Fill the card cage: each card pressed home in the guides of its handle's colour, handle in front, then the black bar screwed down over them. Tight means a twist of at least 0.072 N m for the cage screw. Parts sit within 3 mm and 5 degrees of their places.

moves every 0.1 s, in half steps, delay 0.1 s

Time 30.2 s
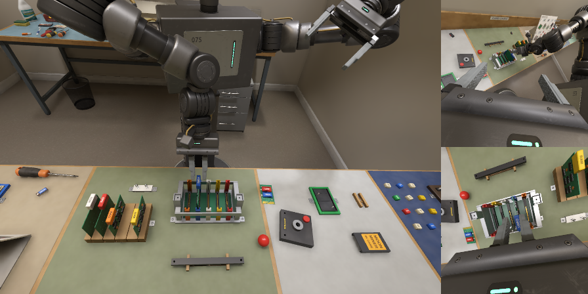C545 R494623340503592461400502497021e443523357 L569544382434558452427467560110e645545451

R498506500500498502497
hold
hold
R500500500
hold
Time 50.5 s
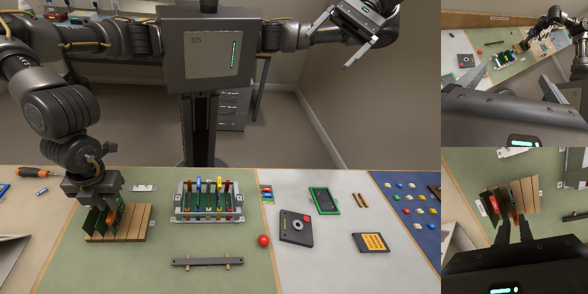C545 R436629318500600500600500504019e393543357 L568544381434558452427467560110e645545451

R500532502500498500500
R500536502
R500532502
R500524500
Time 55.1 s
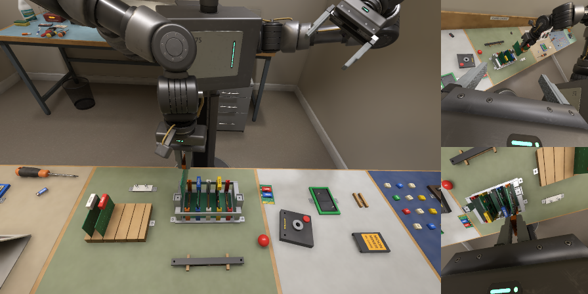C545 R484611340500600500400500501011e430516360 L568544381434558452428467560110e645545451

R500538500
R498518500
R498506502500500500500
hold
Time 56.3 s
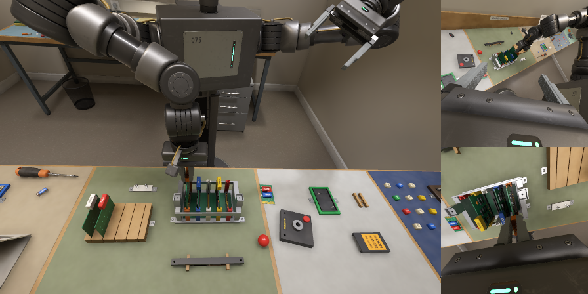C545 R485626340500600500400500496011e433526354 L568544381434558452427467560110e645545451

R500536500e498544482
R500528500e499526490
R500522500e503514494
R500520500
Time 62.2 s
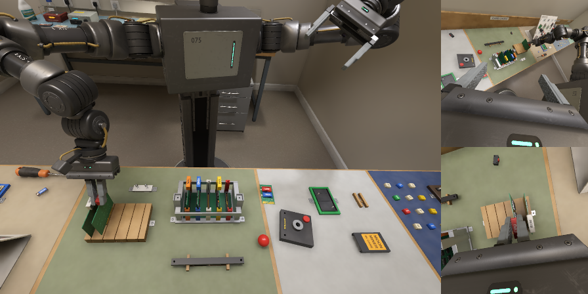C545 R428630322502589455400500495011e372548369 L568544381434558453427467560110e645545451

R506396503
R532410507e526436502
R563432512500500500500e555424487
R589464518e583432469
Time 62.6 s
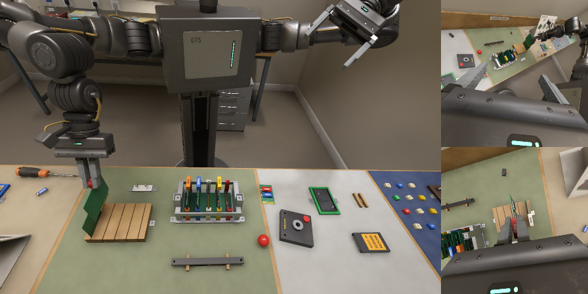C545 R431611323502589455400500496011e373538372 L568544381434558452427467560110e645545451

R607486521e600446456
R613498522e610460453
R612500524e616464460
R610500524e625454475
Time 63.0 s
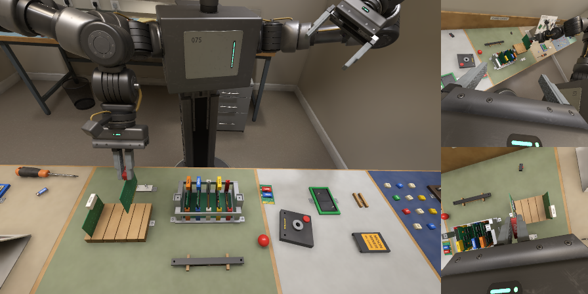C545 R453608327501589455400499496011e393526364 L568544381434558452427467560110e645545451

R612500524e628454485
R612498524e625468489
R612500524e619484490
R610500524e617490496
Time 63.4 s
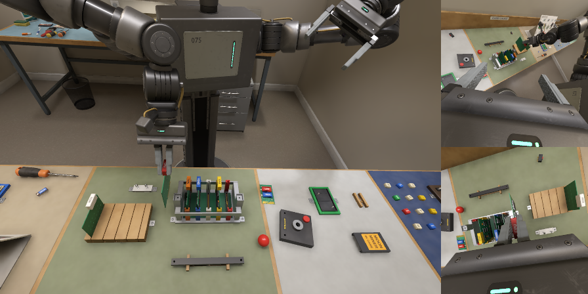C545 R476608332501589455400499496011e418518360 L568544381434558452427467560110e645545451

R610500524e614494502
R610500524e614500508
R612500524e611502514
R610504524e609504521
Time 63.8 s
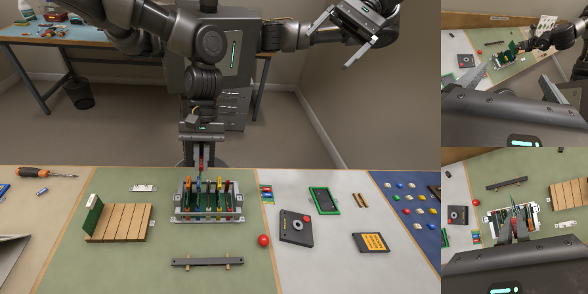C545 R498608337501589455400499496011e442516360 L568544381434558452427467560110e645545451

R603510521e602504527
R573534516
R539554509
R512552501
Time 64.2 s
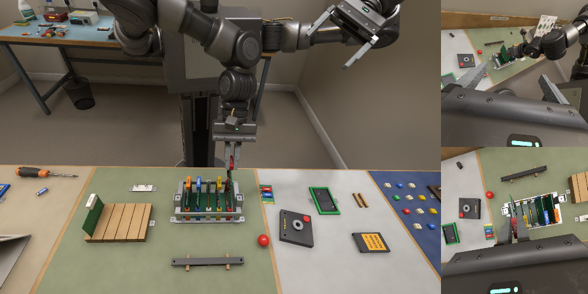C545 R517613341501589455400499496011e463518365 L569544382434558452428467560110e645545451

R500538498
R496520500
hold
hold
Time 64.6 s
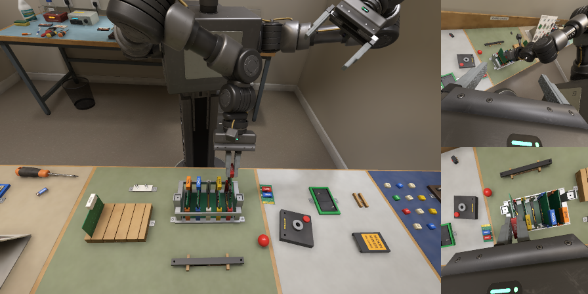C545 R517620341502589455400500496011e466524363 L568544381434558453427467560110e645545451

hold
hold
hold
R500510498
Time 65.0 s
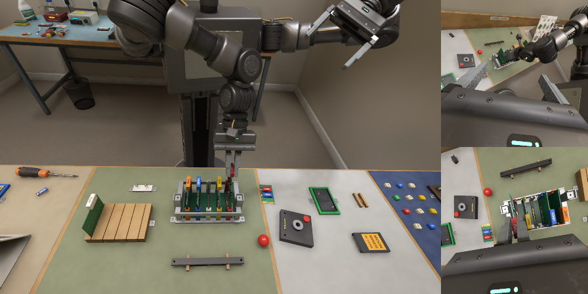C545 R517620341502589455400500495011e466524363 L568544381434558452427467560110e645545451

R502524498
R502538498
R500542498
R498546500
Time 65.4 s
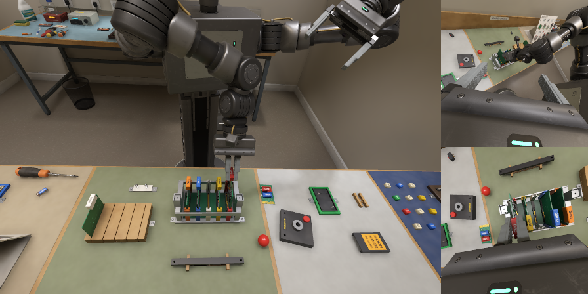C545 R517625340502589455400500496011e468527361 L568544381434558452427467560110e645545451

R498544500
R500536500e514522497
R500528498
R500522498
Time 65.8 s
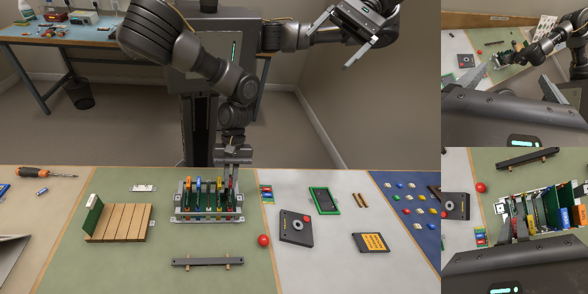C545 R517633340502589455400500496011e470534360 L568544381434558452427467560110e645545451

R500520498
R500524496
R500526496
hold
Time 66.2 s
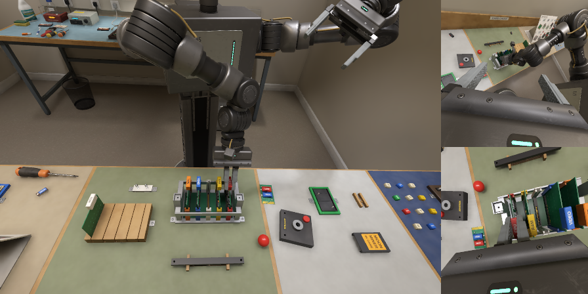C545 R517636340502589454400500495011e471536359 L568544382434558452427467560110e645545451

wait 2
R500512498
R500506500502500500510
R500504500502500500508
hold
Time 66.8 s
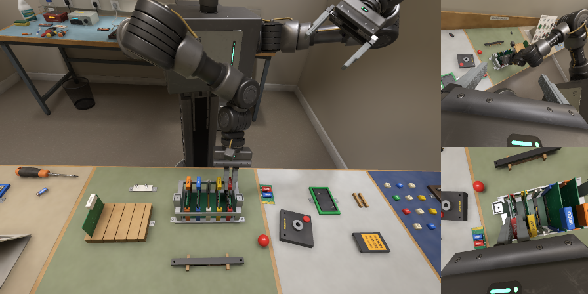C545 R517636340501589454400499496013e471536359 L568544382434558452427467560110e645545451

hold
hold
hold
hold
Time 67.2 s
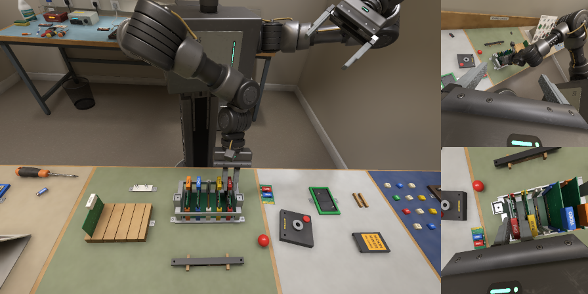C545 R517636340502589455400500496019e471536359 L568544381434558452427467560110e645545451

hold
hold
hold
R500484500
R496468500
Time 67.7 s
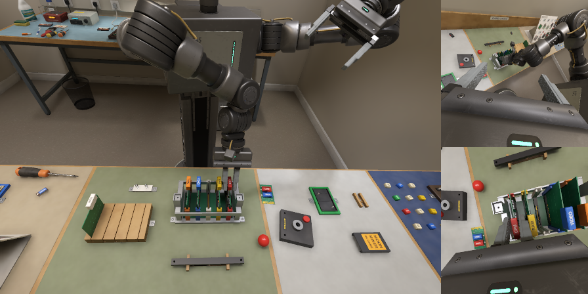C545 R517636340502589455400500496019e471536359 L568544381434558452427467560110e645545451

R482454496
R462450493
R429466488
R399488483e407478480
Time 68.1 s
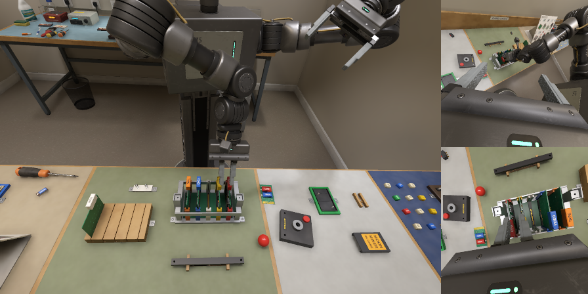C545 R513627339502589455400500496019e466530359 L569544381434558452428467560110e645545451

R383502478502500500500e394488477
R384504476e389494480
R383504478e383500484
R387504480502500500500e380502492
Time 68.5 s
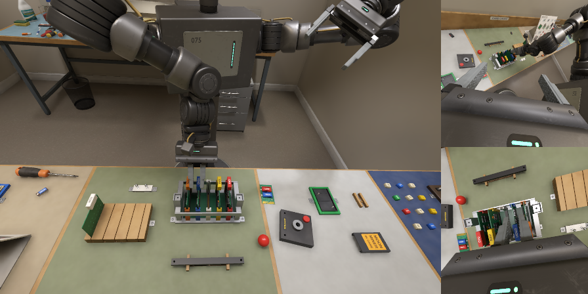C545 R489627335502590455400500495019e445527355 L568544381434558453428467560110e645545451

R387502480e370518495
R385502478502502500500e361532500
R381504478e361534510
R383504478502500500500e367524525
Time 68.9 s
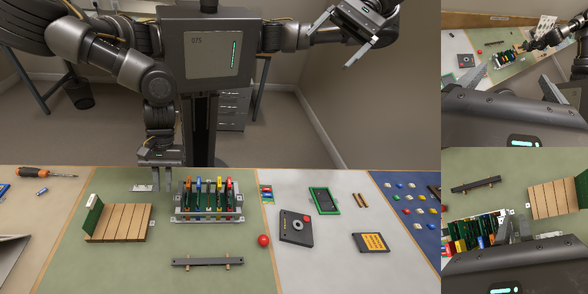C545 R466628330502590457400500496019e418530354 L568544381434558452428467560110e645545451

R385504480e365534534
R385502480e368548543
R387502480502500500500
R387502478
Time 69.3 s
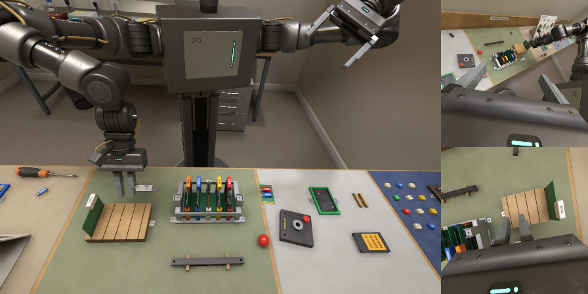C545 R443628326502590457400500496019e390538360 L568544381434558452428467560110e645545451

R399502481
R415502485
R439502489
R460502493e472524522
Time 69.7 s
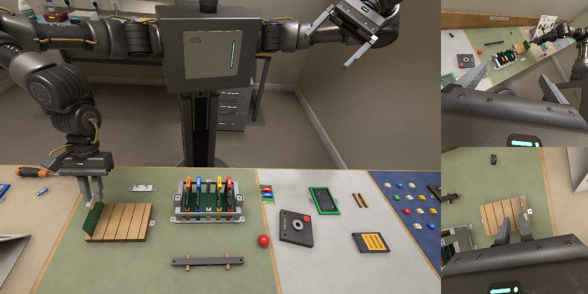C545 R423629322502591458400501495019e370545372 L568544381434558452428467560110e645545451

R482500494e487516509
R494500497e498506502
Re502500498
hold
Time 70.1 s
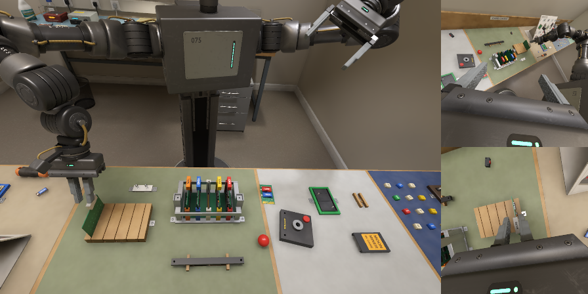C545 R419629321502591458400500496019e366549375 L568544381434558452427467560110e645545451

hold
R500500500502500500500
hold
hold
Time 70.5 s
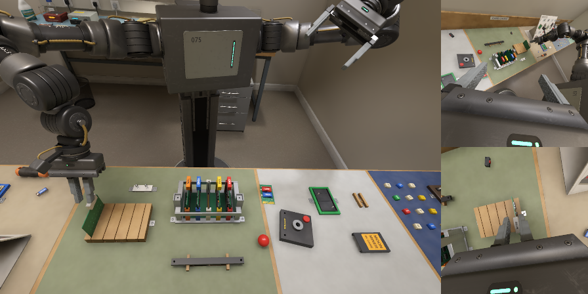C545 R419629321502591459400500496019e366549375 L568544381434558452427467560110e645545451

hold
R500508502
R500518502
R500532502
R498538502
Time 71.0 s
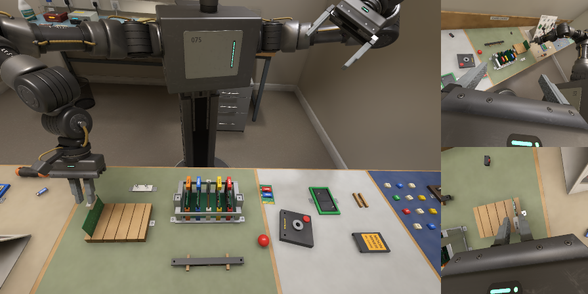C545 R420631321502591459400500496019e366550374 L568544381434558452427467560110e645545451

R500532500
R500522502
R500512500
hold
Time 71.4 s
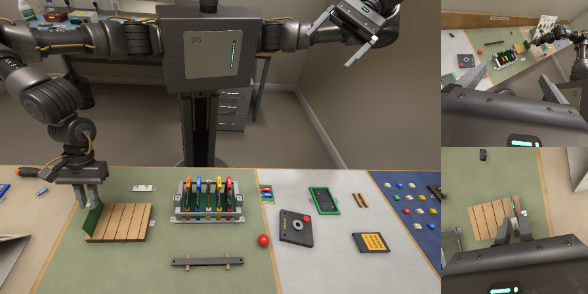C545 R419637321502591459400500496019e366552373 L568544381434558452427467560110e645545451

hold
R500498502500500500481
hold
hold
R500500500
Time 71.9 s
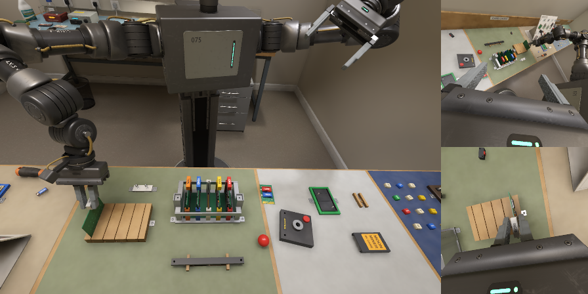C545 R419638322502591459400500496013e366553374 L568544381434558452427467560110e645545451

hold
hold
R500486500
R500468500
R500442500
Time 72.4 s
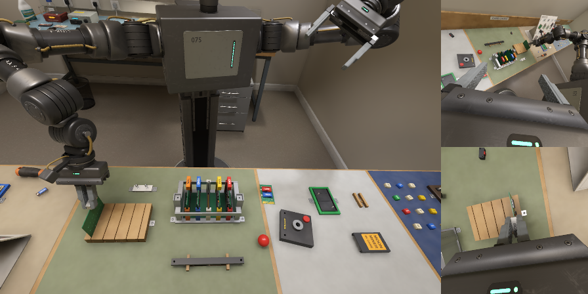C545 R419636322502591459400500496011e366552374 L568544381434558453427467560110e645545451

R500420500
R500400500
R508392503e507444513
R537412509e531436495
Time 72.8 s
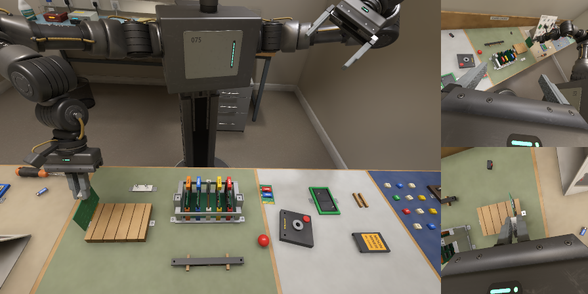C545 R419622322502591459400500496011e365546376 L568544381434558452428467560110e645545451

R571440514e558426475
R599468519e582430459
R612488524e595442452
R616500526e605456449
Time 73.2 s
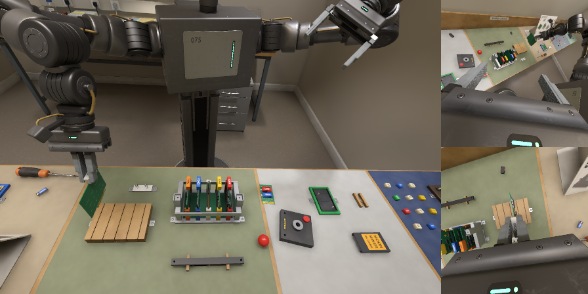C545 R431608324502591459400500496011e375532373 L568544381434558452427467560110e645545451

R614502526e613462452
R614500526e616462460
R616500526e627452473
R614498526e628456483
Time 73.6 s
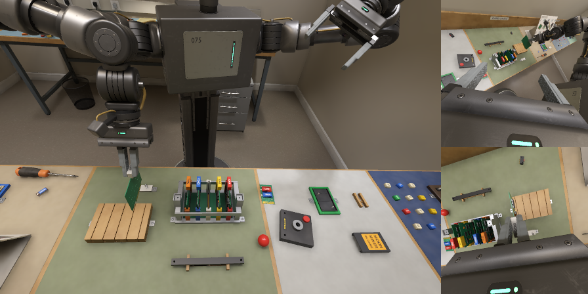C545 R455608330501591459400500496011e398524363 L568544381434558452427467560110e645545451

R614498526e625468489
R614500526
R614500524
R612504524
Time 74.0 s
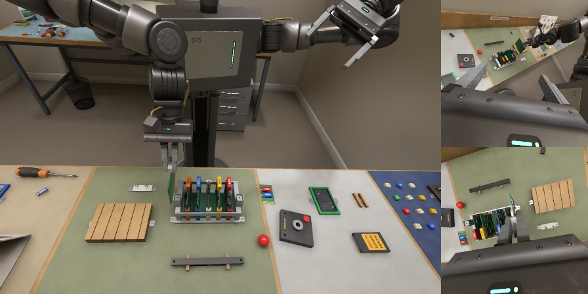C545 R481608336501591459400500496011e430516360 L568544381434558452427467560110e645545451

R608510523
R579532519e588518500
R543554510e561532491
R514554503
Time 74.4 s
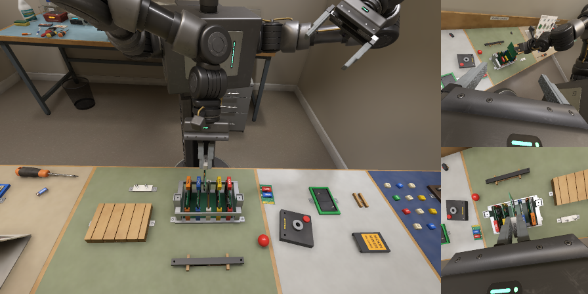C545 R500611340501591459400500496011e446518360 L568544381434558452427467560110e645545451

R500540500
R496520500
hold
hold
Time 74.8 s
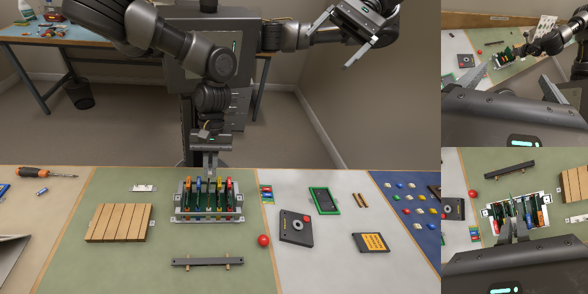C545 R501620340502591459400500496011e451524358 L568544381434558453427467560110e645545451

hold
hold
hold
hold
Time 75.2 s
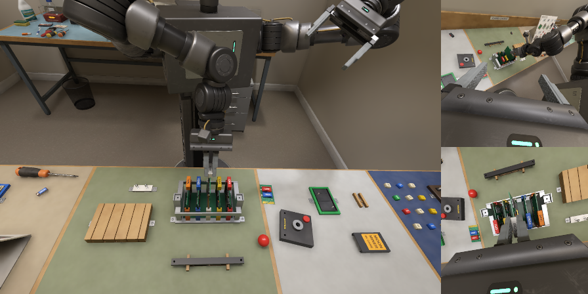C545 R502620340502591459400500496011e451524358 L568544381434558452428467560110e645545451

hold
R500512500
R498524500
R498538500
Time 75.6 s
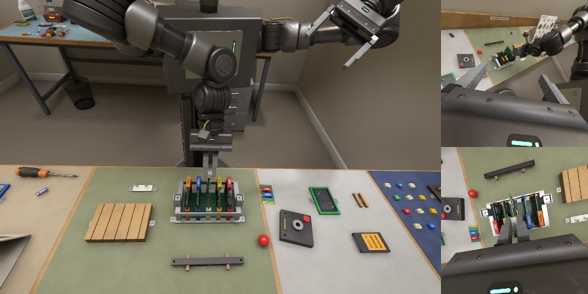C545 R501620340502591459400500496011e451524357 L568544381434558452427467560110e645545451

R498542500
R500546500
R500544500
R500536500
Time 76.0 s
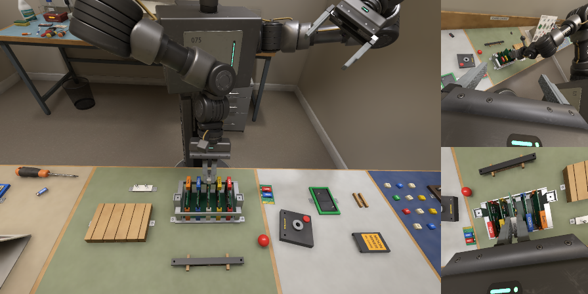C545 R501629340502591459400500496011e452530355 L568544381434558452427467560110e645545451

R500528500
R500522498
R500520498
R500524496
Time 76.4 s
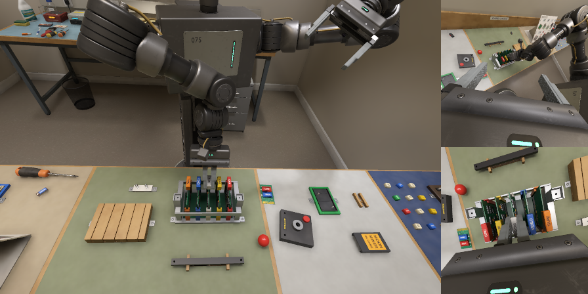C545 R501634340502591459400500496011e454535353 L568544382434558452427467560110e645545451

R498526496500500500500
R498520496
Re506506501
hold
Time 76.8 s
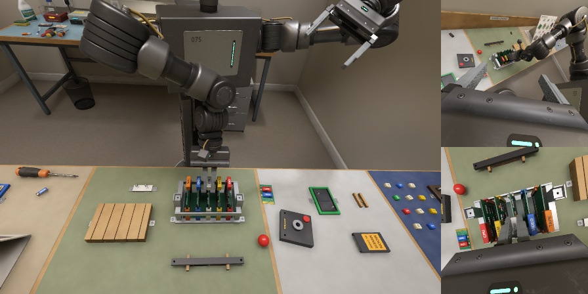C545 R501636340502591458400500496011e454537353 L568544382434558452427467560110e645545451

hold
hold
R500512498
R500506500502500500510
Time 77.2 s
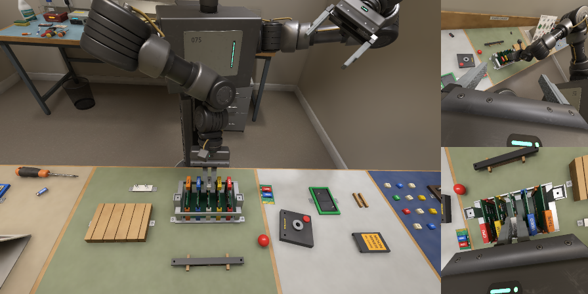C545 R501636340502591458400500496011e455536354 L568544382434558452427467560110e645545451

R500504500502500500508
hold
hold
hold
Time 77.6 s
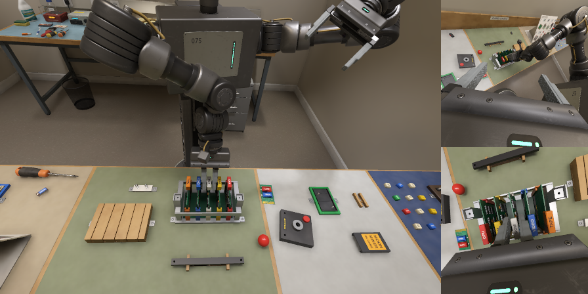C545 R501637340501591459400500496019e455536354 L568544381434558453428466560110e645545451

hold
hold
hold
R500486500
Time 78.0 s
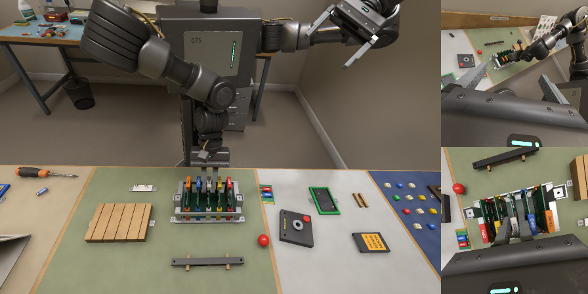C545 R501636340502591459400500496019e455536354 L568544381434558452427467560110e645545451

R500470498500498500500
R501454492502492502500
R502450480504482504503
R503466460510464505500
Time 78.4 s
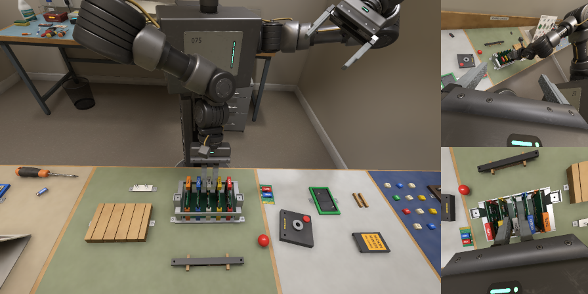C545 R502630339502591460400499492019e453532354 L568544381434558452428467560110e645545451

R507488444511448507505
R506500436511440507500
R508502436512436505500e459512490
R507500438510436503500e464510493
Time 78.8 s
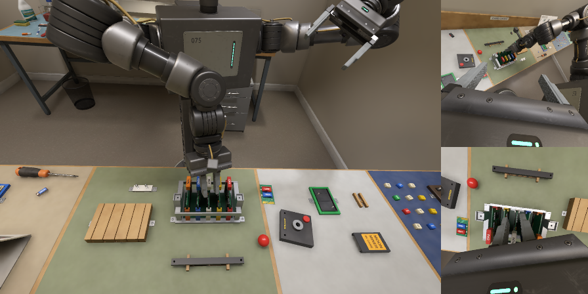C545 R503627328511595469410496457024e443531353 L568544381434558452427467560110e645545451

R507500438506436501503e479514492
R507500438504436498500e485516493
R508500436504434496500
R508500436503436494500e499528490
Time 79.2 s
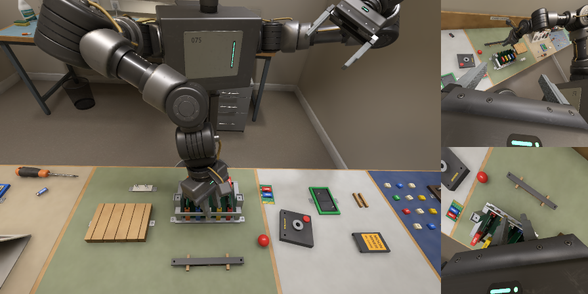C545 R505627315521596482438499422027e438534351 L568544382434558452427467560110e645545451

R507500438501436494504e507534489
R507502438499436492500e515544487
R507510440497438490500e527548488
R507538446495446490500e535560489
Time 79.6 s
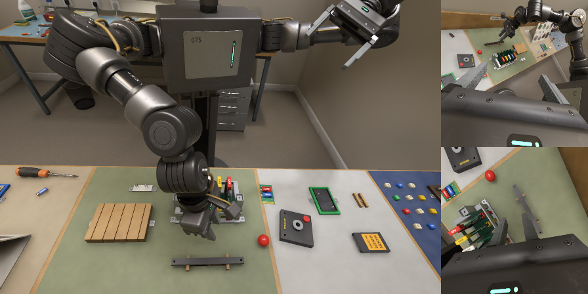C545 R506627302531595495478502402031e440541349 L568544381434558452427467560110e645545451

R506566456495456490500e537576489
R504580474497474494500e527576490
R501574488
R500556498
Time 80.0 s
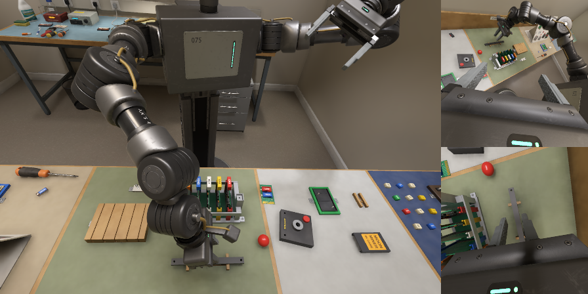C545 R507640295537593502504501400031e447555347 L568544381434558452427467560110e645545451

R498536502
R498516502
R500506500
hold
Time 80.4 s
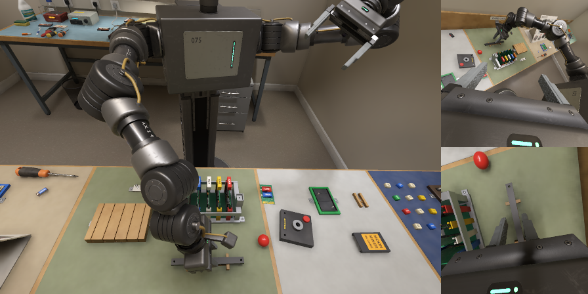C545 R507647295537593501504500400031e448561347 L568544381434558452427467560110e645545451

hold
hold
R500510500
R500524500
R500540500
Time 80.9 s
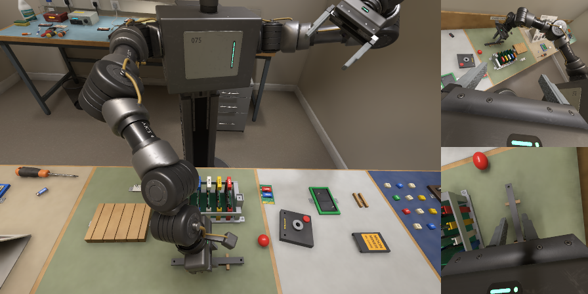C545 R507647294537593501504500400031e448561347 L568544381434558452427467560110e645545451

R500546500
R500542500
R500530500
R500514500
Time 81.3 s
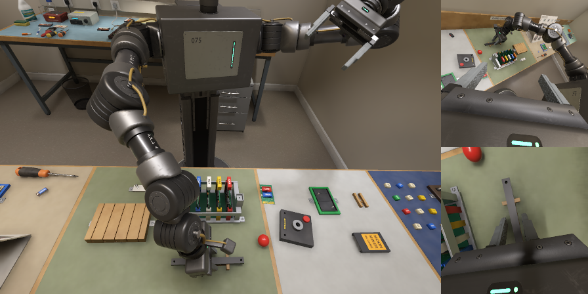C545 R507656295537593502504500400031e450567347 L568544381434558452427467560110e645545451

hold
hold
R498500500500500500469
hold
hold
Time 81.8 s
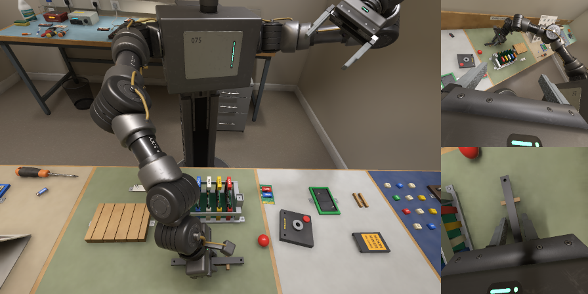C545 R507658294537593501504500400028e450569347 L568544381434558452427467560110e645545451

hold
hold
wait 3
R500486500
R500470500
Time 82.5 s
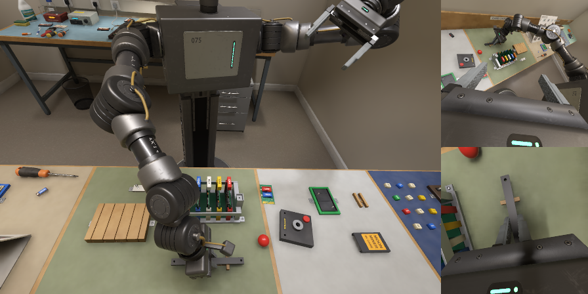C545 R507658295537593502504500400015e450569347 L568544381434558452427467560110e645545451

R500446500
R500428502
R500406502
R499398508
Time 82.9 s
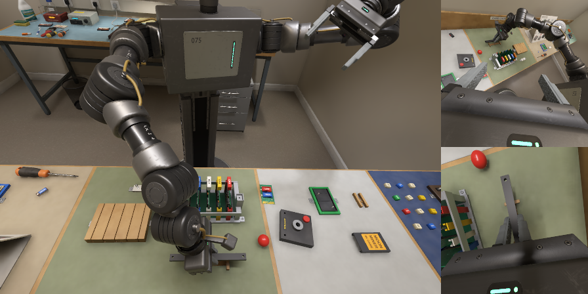C545 R507646294537593501504500400015e448562347 L568544381434558453428467560110e645545451

R499404532
R499424562
R496454590
R493482604
